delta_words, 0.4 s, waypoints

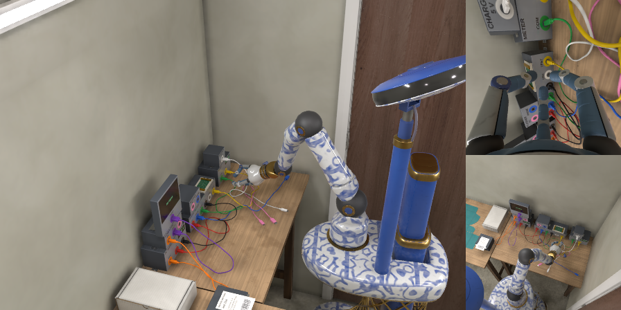R -36 1242 1736, -77 50 39, 15 74 -66, 25, tips 0 -20 147, 18 11 146, -17 11 146. Base. Camera 2189, -2 54 84, 100 4 0

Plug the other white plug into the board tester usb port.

R right 27 down 1 near 11 tipnear 21 cw 18 tipright 2 close 1t500501500i500500500m500500500 B500500500
